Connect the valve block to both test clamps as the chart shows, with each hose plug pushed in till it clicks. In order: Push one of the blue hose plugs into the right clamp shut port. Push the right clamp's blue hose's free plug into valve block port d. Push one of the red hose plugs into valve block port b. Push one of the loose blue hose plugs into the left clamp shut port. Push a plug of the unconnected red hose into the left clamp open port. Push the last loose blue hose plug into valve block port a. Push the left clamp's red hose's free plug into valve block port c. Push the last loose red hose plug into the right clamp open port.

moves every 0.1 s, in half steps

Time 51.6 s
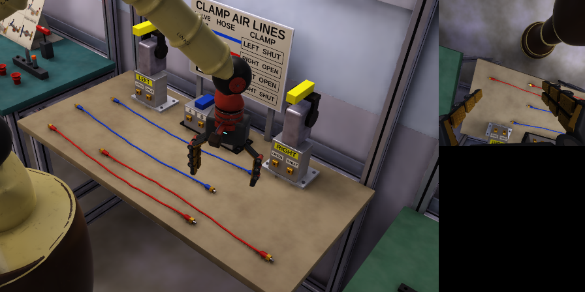C538 R517689462499600499405500531132e442550441

R496496498
B502501496
B509505486
B518510473
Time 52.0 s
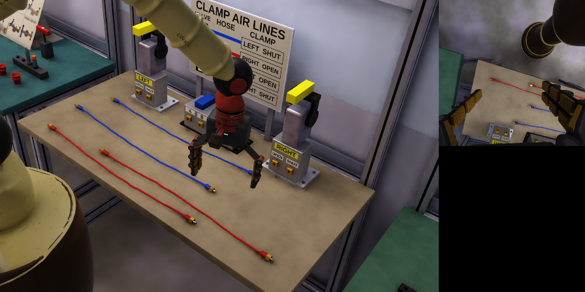C538 R518689461499600500406499533132e442550442

R497498505 B526514460
B532517451
B537519444
B539520441
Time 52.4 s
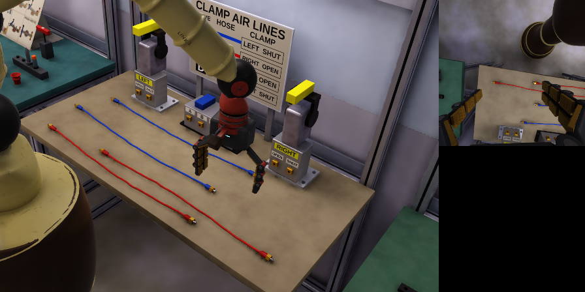C538 R520689459499600499412499547132e443550450

B539520441
B536519446
B531516454
B524512464
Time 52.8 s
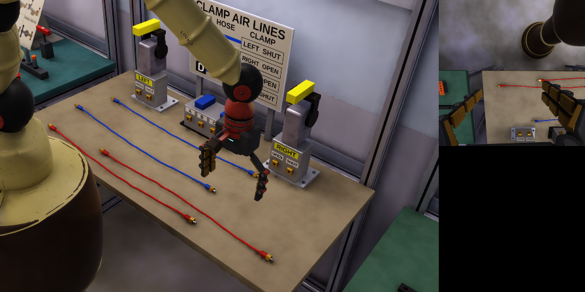C538 R522689455499600500420499560132e444550458

B515508477
hold
hold
hold
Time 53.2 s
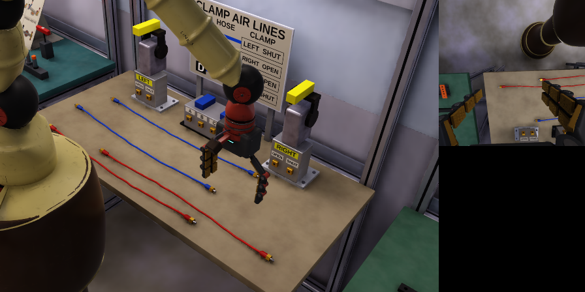C538 R522689454499600500422499562132e445550460

hold
hold
R503512533500512500460
R507526556500526500460
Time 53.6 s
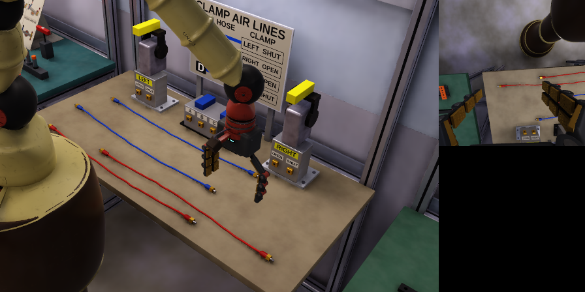C538 R523691458499600500425499567132e446551461

R512536571500534500460
R515536575501536498500
R512538578504534498500
R511538577504534498460
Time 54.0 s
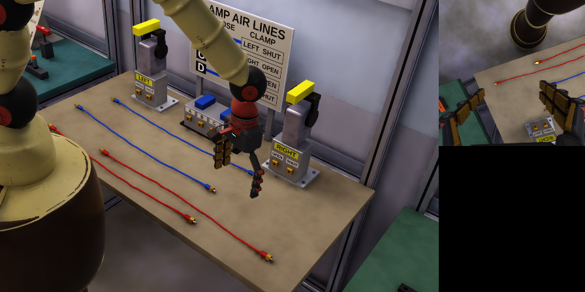C538 R527700474499600500445500584120e453555468

R512536578502536497460
R512536578504536498460
R512538578504536498460
R513538578503536499460
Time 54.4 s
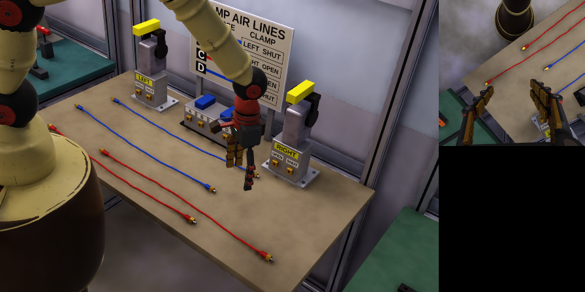C538 R530709491500600500470500595084e459561476

R512538578503534499460
R515536578504534498460
R514536577504536498462
R512536578504536498500
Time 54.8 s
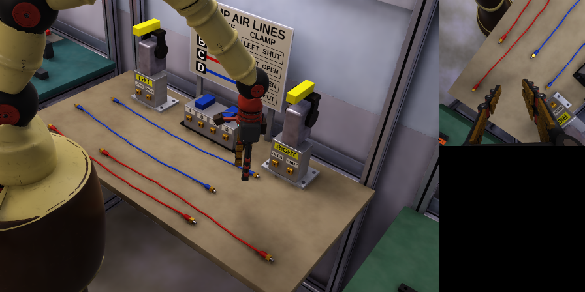C538 R534717508500600501496499600047e466569485

R512538578504536498500
R514538579504536498500
R515538578503536499500
R514536577504536500500
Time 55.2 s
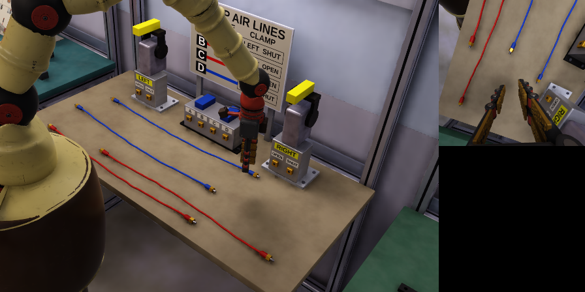C538 R537726525501600501523498597032e471577495

R514536577506536499500
R514536577504536498500
R514540577504536498500
R512542576504536498500
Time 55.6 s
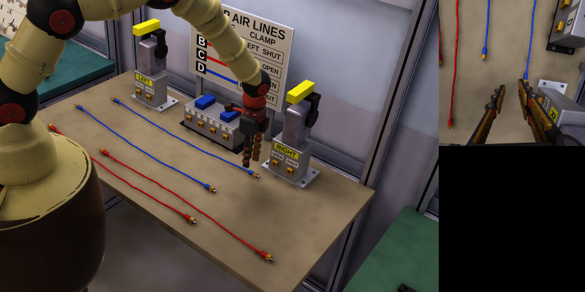C538 R541736541502600503548497588032e475587505

R511542570504534500500
R510536560504530500500
R507520535504518498500
R501504510
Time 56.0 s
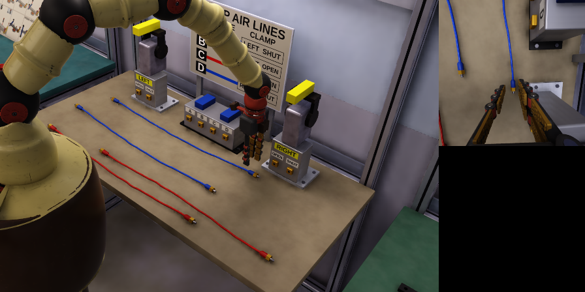C538 R543743552503600504562496578032e478597512

hold
hold
R498496499500500500500
hold
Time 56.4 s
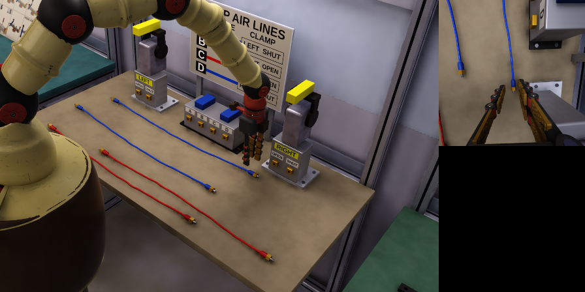C538 R543742551503600504562495578032e478596512

R501514503
R506542501500498500500
R506558501
R504554500
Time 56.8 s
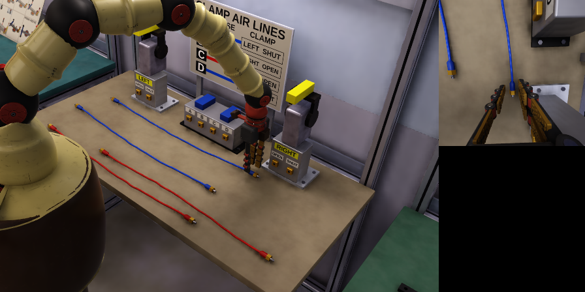C538 R545752552502600504562496579032e481603513

R499538502
R496526500
R497516501
R498508499
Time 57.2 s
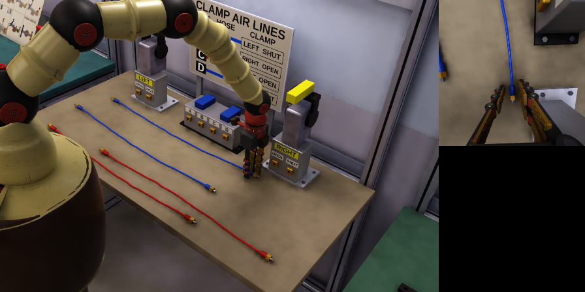C538 R545757552502600504562495579032e483609514

R498506499
hold
hold
hold
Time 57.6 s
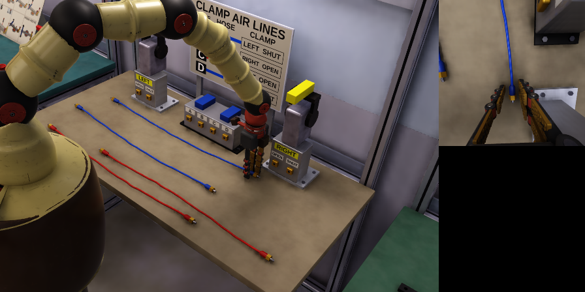C538 R545757552502600504562496579032e483609514

R498506499501498498468
hold
hold
hold
R501504503
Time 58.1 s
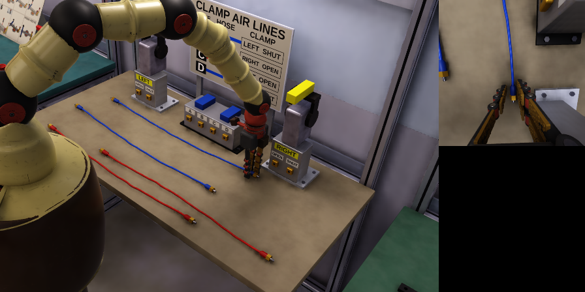C538 R544757552502600503561496579020e483610514

hold
hold
hold
hold
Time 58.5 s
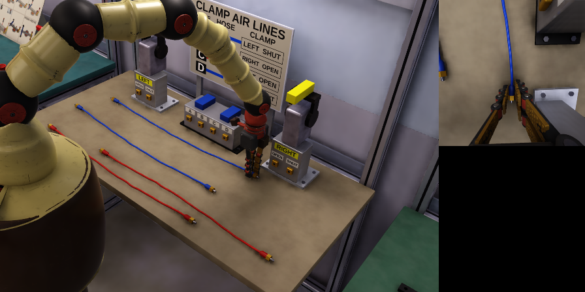C538 R545757552502600503561496579015e483610514

hold
R493480484503494499500
R488458469503488502500
R487444461502478504500
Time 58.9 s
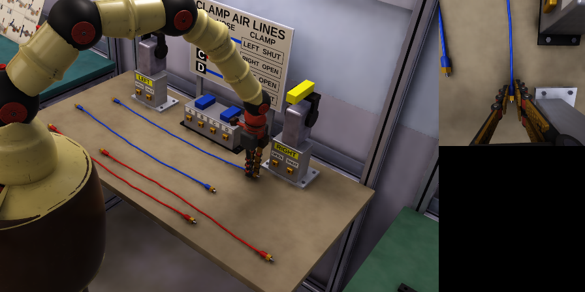C538 R544754549502600505557495582014e482605512

R485444460503468507500
R487450461503464507500
R488454462506464506500
R486460458506464506500
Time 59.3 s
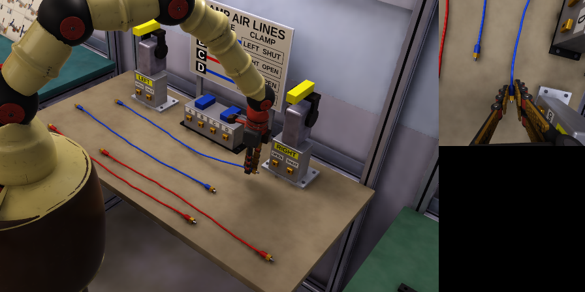C538 R541744541497600508536494593014e481596505

R484464454506464506500
R480472450506464506500
R481478448507464504500
R480484445507466504500
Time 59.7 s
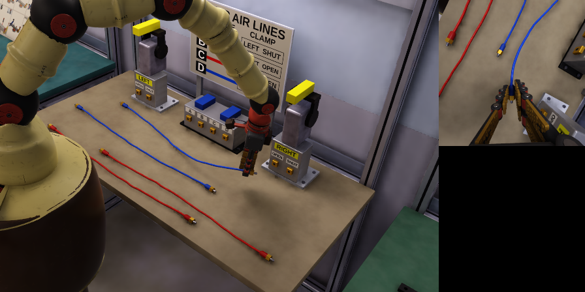C538 R538738531490599512510489599014e480590497

R481490443507466504500
R483496444507464504500
R488498443508464503500
R506498449510464504500
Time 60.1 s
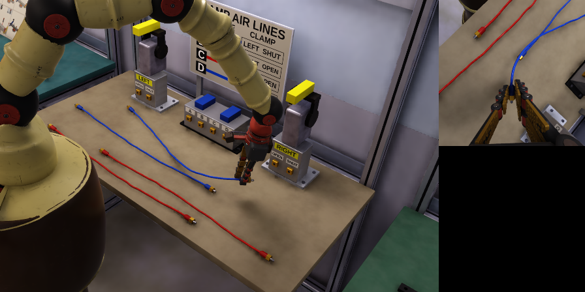C538 R535738518485598514485483597014e481589489

R520498461510464504500
R538500484511466502500
R549502505512466500500
R549506519512466500500
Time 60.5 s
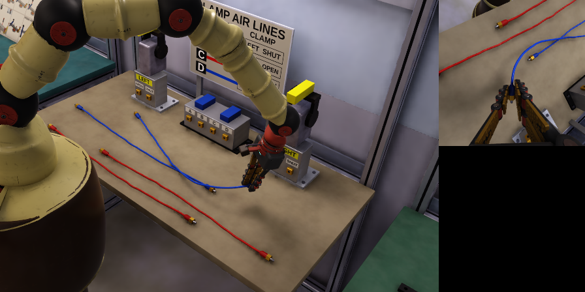C538 R543738514478596518461475589014e487596485

R546508524512466500500
R545512526513466498500
R544512527514466500500
R541514528514466500500
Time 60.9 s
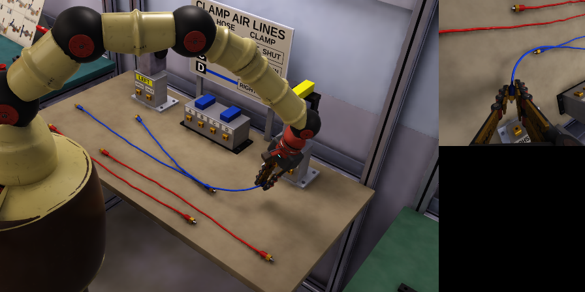C538 R553741520472594520440467573014e494608487

R542516531515468498500
R539516531515472498500
R534514528513476498500
R520508517508484498500
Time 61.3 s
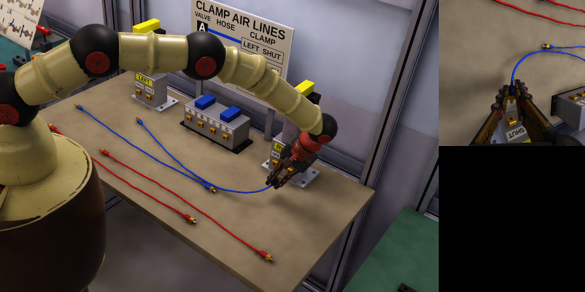C538 R563746526467592523427460555014e500623489

hold
hold
hold
hold
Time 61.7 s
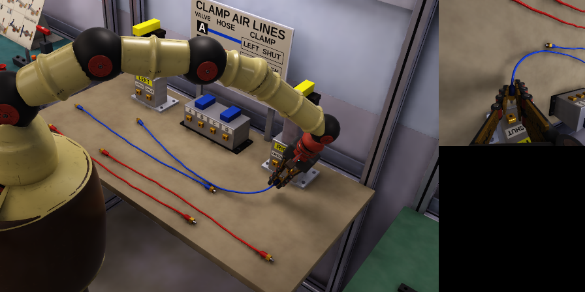C538 R564746527467591524425460552014e500624489

hold
R497496501
R496494500
hold
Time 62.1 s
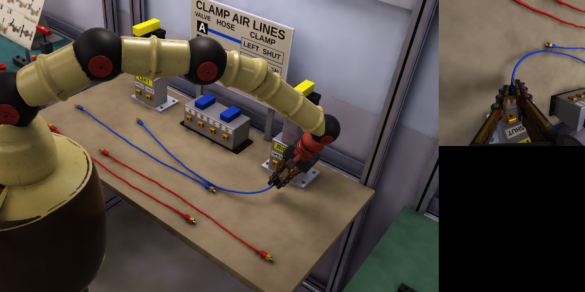C538 R564746527467591524425459552014e500625489

hold
hold
hold
R511496516
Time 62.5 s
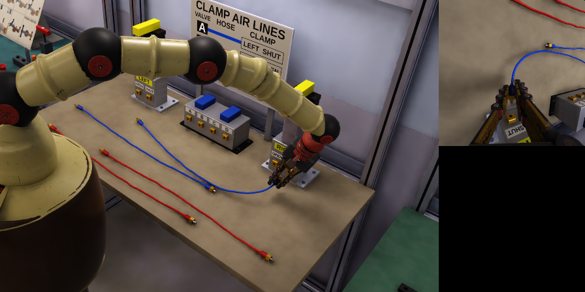C538 R564746527467591524425459552014e500624489

R525494532
R525496532
R515496521
R507496511
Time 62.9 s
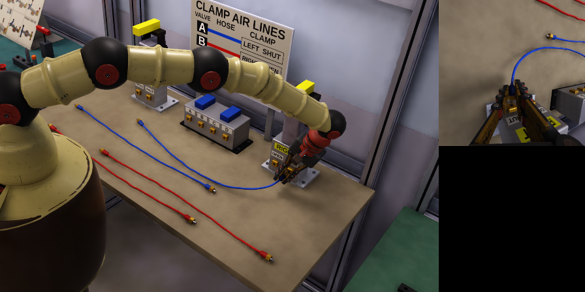C538 R569746533467591523425459552014e502632492

R505492510
R504494509
R504496509
hold
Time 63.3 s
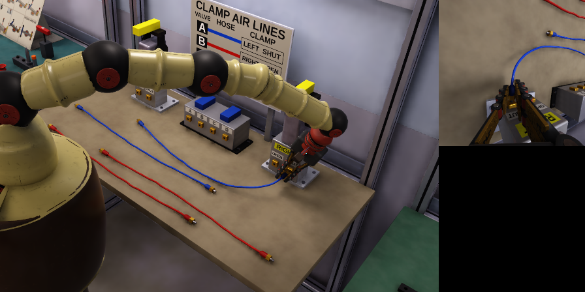C538 R570746535467591523425459552014e502635493

R500496504
R499496502501500498500
hold
R498496503
R502496508
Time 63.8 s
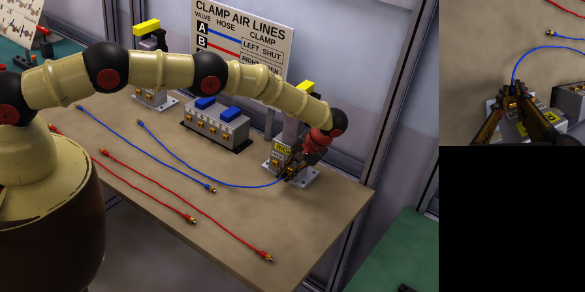C538 R571746535467591524425459552014e502635493

R504496512
R508496514
R509496515
R508496514
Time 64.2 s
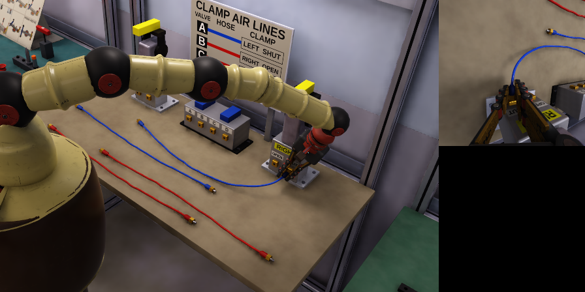C538 R572746536466591523425459552015e503639494

hold
hold
R501494506
R497494501
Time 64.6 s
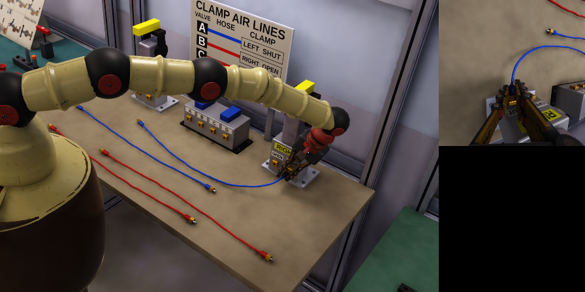C538 R572746536466591523425459552014e503640495

R495494497
hold
R495494497
hold
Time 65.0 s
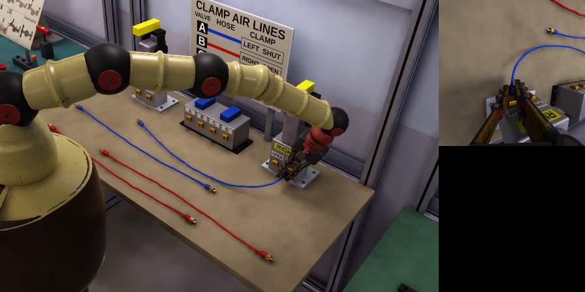C538 R572746536467591523425459552014e502637494

hold
hold
R496494500
R497494501500500500517
R499494502
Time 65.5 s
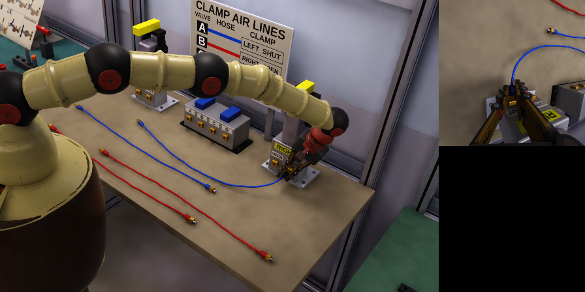C538 R572746536467591523425459552014e502637494

hold
hold
hold
hold
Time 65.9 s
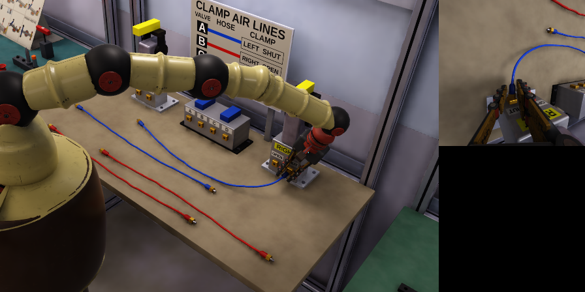C538 R572746536467591523425459552028e503638494

hold
hold
R492492495
R479474477501498498500
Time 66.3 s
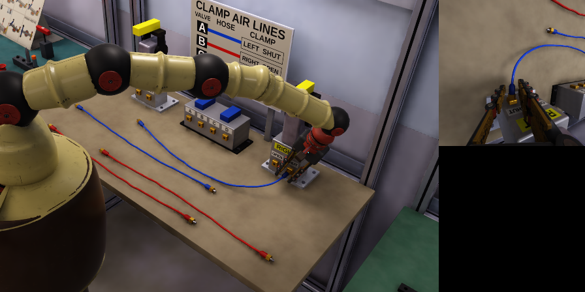C538 R572746536467591524425459552032e502637494

R460456461502496497500
R436448463501490494500
R414454475501484491500
R405466502502480489500
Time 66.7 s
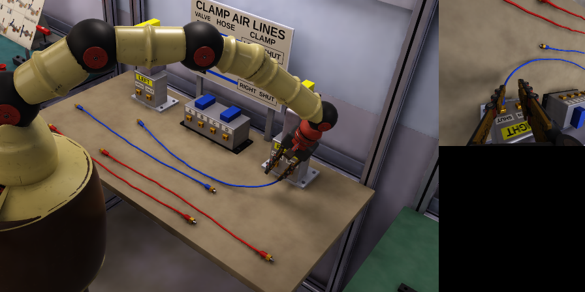C538 R560737529470592523420462546032e496613491

R399482527502478489500
R396494542499476490500
R397498544499476490500
R397496544501476491500
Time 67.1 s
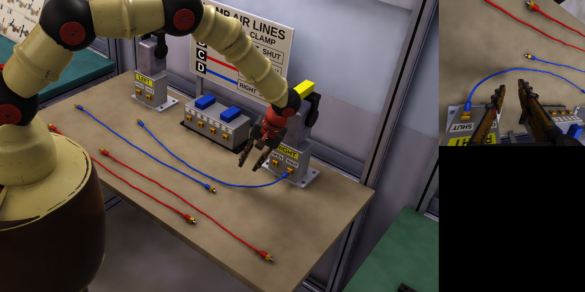C538 R538736537474595519410469532032e484597497

R396496542501476491500
R398494543501476491500
R397494544501478491500
R398496547501478491500
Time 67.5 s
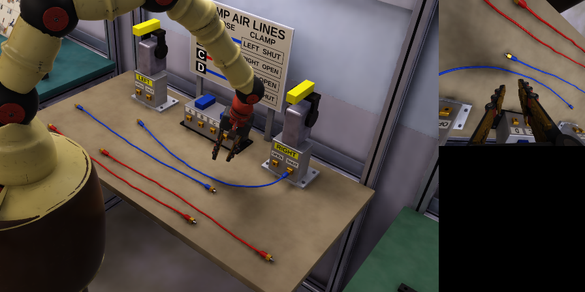C538 R517735546479596516404476515032e472588504

R398496547501476491500
R402496552501476491500
R406496560501478491500
R413496568498478492500
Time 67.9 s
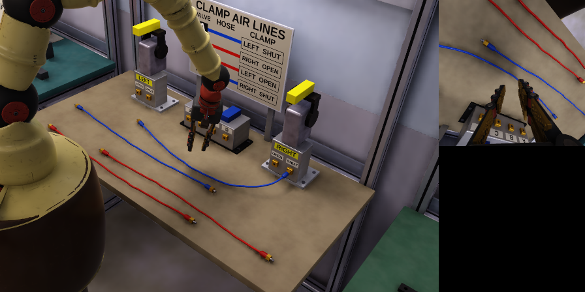C538 R496735558484598513401484498032e459582512

R419498574498476492500
R424496580500476493500
R424496580500476493500
R428496582500476493500
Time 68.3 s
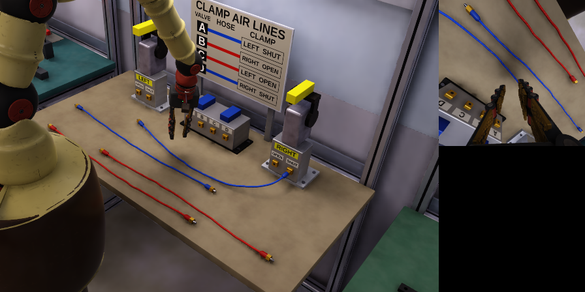C538 R480735575488599508402490481032e448581523

R426496581500476493500
R427496579500478493500
R429496581499478494500
R429498581499476494500
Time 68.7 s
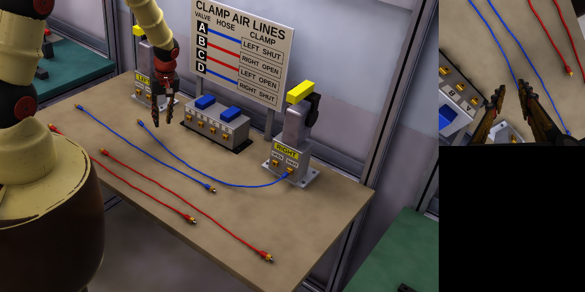C538 R465735593493600505406495465032e437583534

R429500581497476493500
R428504578497476493500
R426514574499476494500
R431526561499478494500
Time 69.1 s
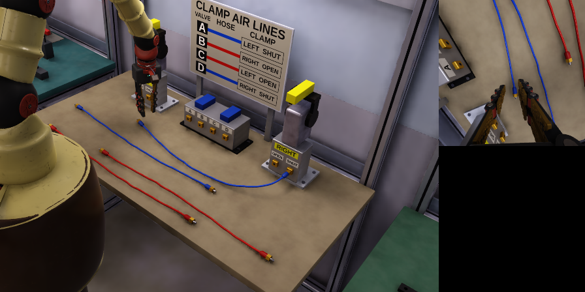C538 R449738610498600501414498449032e427588545

R441534546499480494500
R463526526499488497500
hold
hold
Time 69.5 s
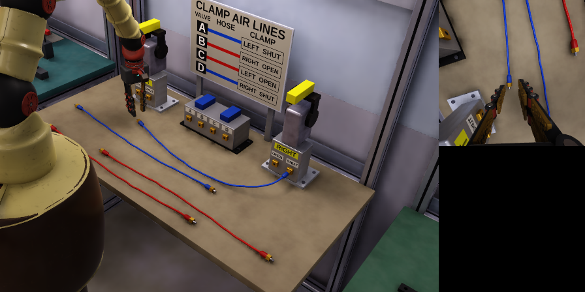C538 R441743618501600499419500441032e421594551

hold
hold
hold
hold
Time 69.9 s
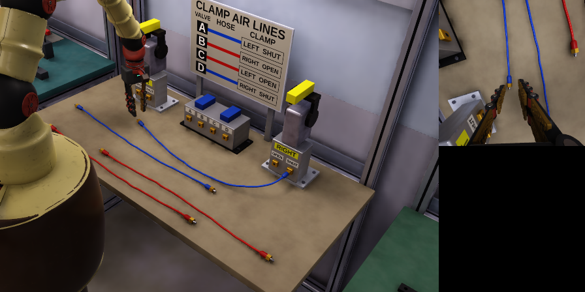C538 R441743617500600499419500441032e421594551

R501496498
hold
hold
hold
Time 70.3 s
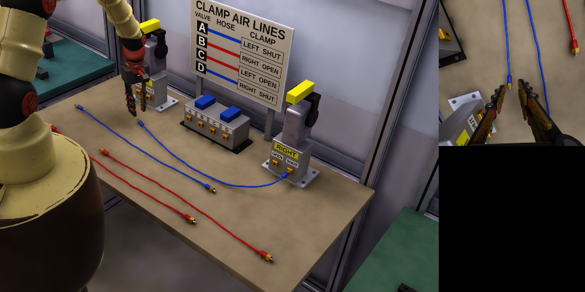C538 R441743617500600499419500441032e422594551

hold
R511526493
R521554489502500501500
R516562489
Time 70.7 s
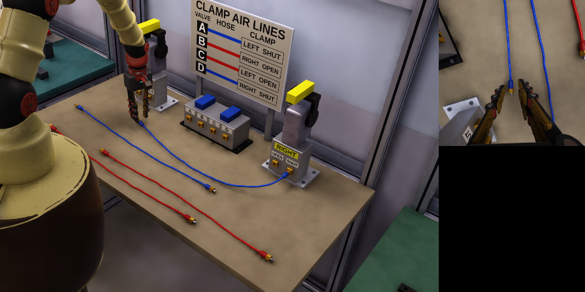C538 R444751616499600500419499441032e424598552

R507546497
R499530497501500498500
R498520496
R499510497
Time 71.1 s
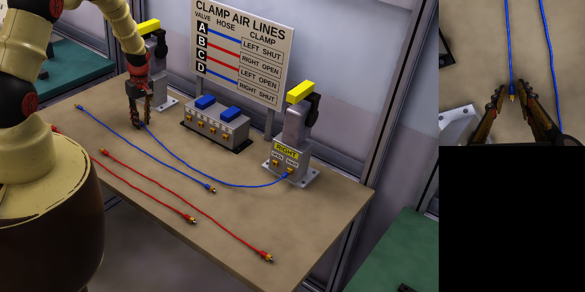C538 R444757617500600500419500441032e425604555

R500504496
hold
hold
R500504496
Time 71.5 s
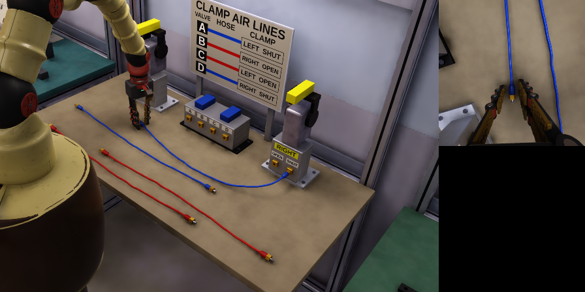C538 R444757617500600500419500441032e425605555

R500504496501500498468
hold
R500504496502500501500
hold
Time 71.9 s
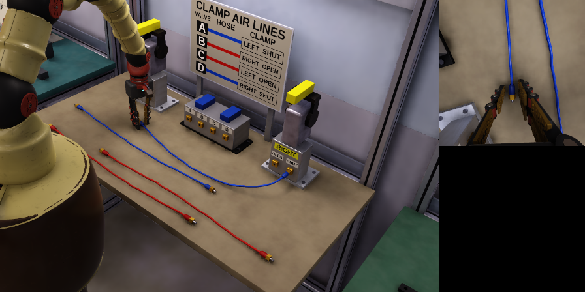C538 R444757617499600500419499441032e425605555

hold
hold
hold
hold
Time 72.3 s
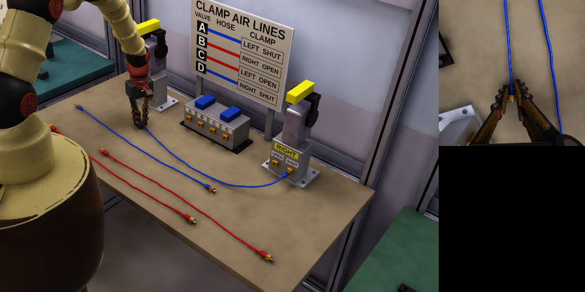C538 R444758617500600500419499441016e425605555

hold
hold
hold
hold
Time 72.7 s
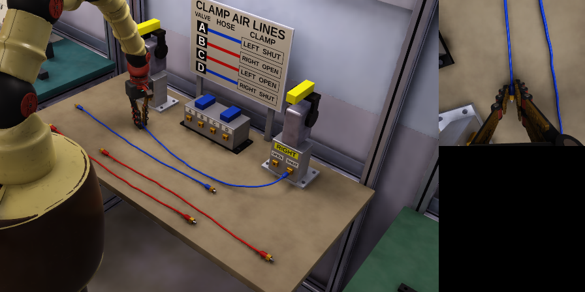C538 R444758617500600500419500441015e425605555

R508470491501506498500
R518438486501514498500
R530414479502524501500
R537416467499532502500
